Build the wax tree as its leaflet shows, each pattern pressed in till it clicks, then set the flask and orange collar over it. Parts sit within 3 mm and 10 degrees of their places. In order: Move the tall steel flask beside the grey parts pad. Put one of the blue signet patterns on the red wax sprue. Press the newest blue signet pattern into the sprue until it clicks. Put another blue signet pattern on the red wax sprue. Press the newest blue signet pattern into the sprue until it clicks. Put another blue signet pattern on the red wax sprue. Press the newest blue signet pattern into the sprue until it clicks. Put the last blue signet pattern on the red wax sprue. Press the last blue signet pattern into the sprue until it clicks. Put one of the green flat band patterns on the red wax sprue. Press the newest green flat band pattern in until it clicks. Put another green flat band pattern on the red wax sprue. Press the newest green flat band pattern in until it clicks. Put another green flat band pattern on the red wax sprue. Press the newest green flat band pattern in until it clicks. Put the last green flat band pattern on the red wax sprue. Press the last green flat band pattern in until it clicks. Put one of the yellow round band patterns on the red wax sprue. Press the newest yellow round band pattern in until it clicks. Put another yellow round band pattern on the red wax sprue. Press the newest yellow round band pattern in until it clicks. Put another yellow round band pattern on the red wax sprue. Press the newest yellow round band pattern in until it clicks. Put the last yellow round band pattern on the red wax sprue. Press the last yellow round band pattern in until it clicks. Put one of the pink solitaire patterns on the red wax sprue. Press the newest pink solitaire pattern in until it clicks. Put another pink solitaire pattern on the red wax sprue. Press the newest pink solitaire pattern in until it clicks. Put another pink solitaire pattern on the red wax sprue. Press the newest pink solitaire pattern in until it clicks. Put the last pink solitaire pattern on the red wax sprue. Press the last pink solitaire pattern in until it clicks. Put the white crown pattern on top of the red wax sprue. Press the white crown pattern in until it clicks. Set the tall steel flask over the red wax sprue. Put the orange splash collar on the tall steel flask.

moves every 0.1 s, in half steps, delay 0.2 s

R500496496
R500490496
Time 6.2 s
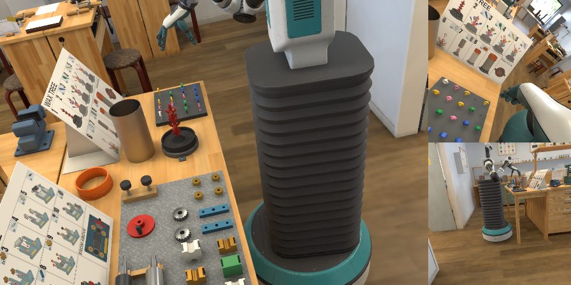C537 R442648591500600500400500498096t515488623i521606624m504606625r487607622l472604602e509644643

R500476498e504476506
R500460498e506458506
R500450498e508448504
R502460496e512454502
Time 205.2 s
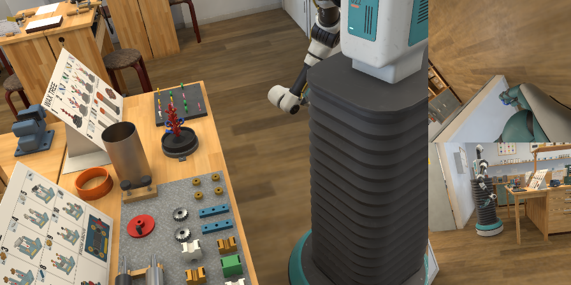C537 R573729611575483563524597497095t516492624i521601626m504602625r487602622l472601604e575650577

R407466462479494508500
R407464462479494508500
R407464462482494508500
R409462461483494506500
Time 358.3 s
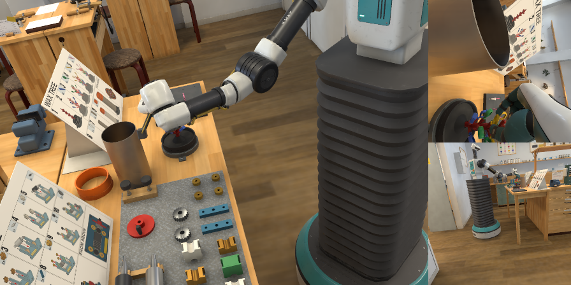C537 R433666503529580552417495555007t515531624i516564625m507543568r490542561l479540555e508640504

Rt500502500i500498500r500500499
Rt500498500i501501500r500500501
Rt500496500i501503500r500500501
Ri500503500
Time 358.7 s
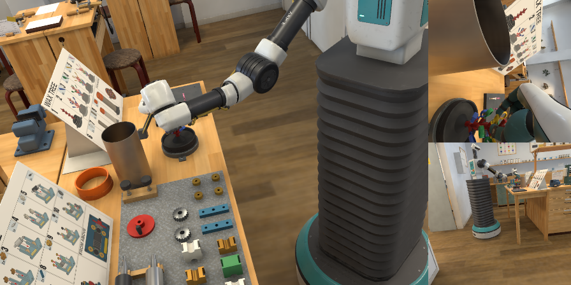C537 R434667503529580552417495555007t515532624i515564625m507543568r490541560l479540555e508641504

hold
Rt500497500i499500500m500500502r500500501l500500502
Rr500499503
R502494500i499500500m500501503l500499502
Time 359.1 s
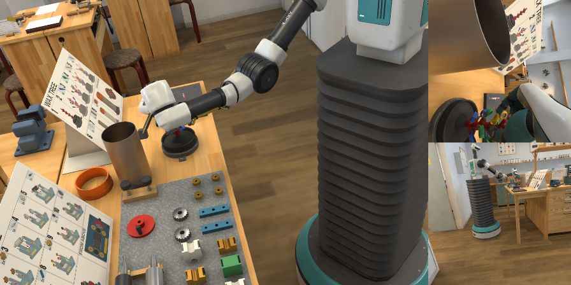C537 R434667503529580552417495555013t515527624i516567625m507543569r490541561l479540555e508641504

R495488495496504499500m500500502r500499503l500499502
R490480492493508498500t500506500i500495500m499500504r500500503l500500503
R489478490493508496500r500500502
R494482493495506497500i500494500
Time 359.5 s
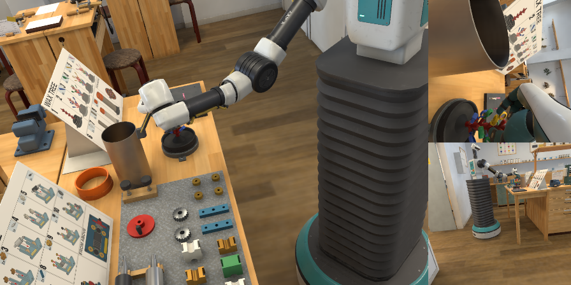C537 R433666502531581550418497557014t515526624i515567625m507544571r490540565l478539558e508640504

R499490496498504499500t500505500i501495500m500500501
Rt500504500i501495500
R504498501t500504500i501494500
R505498503t500505500i500495500
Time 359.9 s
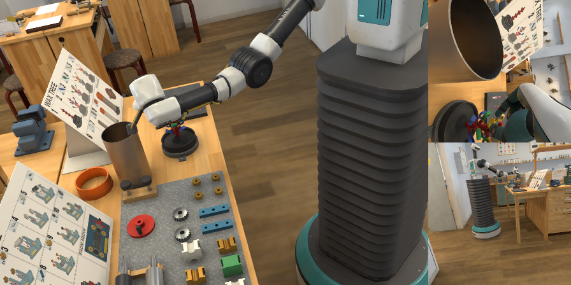C537 R431664501535582546420500560002t515534625i516560626m506543574r490540566l478539560e504634501

Rt500505500i500495500
R505498503t500505500i501494500
R507502502t500505500
R508504506t500505498i501494498l501500499
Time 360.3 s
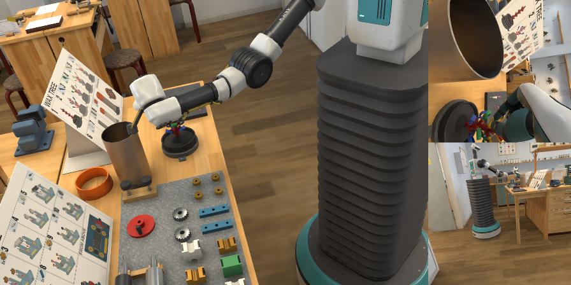C537 R431664501534582546420500560000t515539625i516554626m506543574r490540566l478539560e504635502

R508506508t501510497i502490497m500500497r500500498l501500498
R511508510t501510497i501491497r500500497l501500497
R513512511t501509497i501493497m500500497r500500497
R514516513t500509497m500500497r500500497l500500498
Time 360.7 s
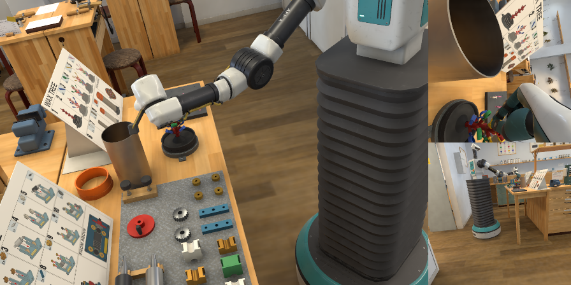C537 R432664502534582546420499560000t515540625i518550625m506543573r490540565l479540559e505636503

Rm500500497r500500497l500500498
hold
hold
R507504502r500501500
R500494494
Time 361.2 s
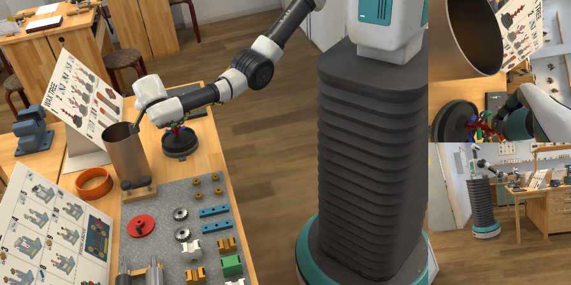C537 R432664502533583546420499560000t515540625i518548624m506543569r490540561l479540555e505637503

R495482489t501504498i500501500m500500502r500500501l500500501
R490470484t501494500i498512502m500500504r500500502l500500502
R480456485499502502500t501489499i497520502m500500505r500500505l500500503
R468450496495508505500t501489500i498516501m500500504l500500502
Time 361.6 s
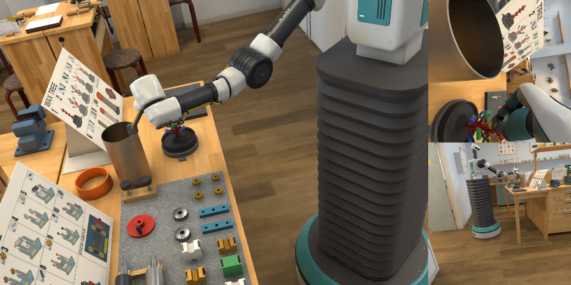C537 R431663502535582546420500560000t514539625i518547624m506543569r490541561l479540555e504634502

R460470539489524515500i499511499r500500502l500500502
R460500587483538523500r500500501
R469524615480542528500
R484532616483538529500
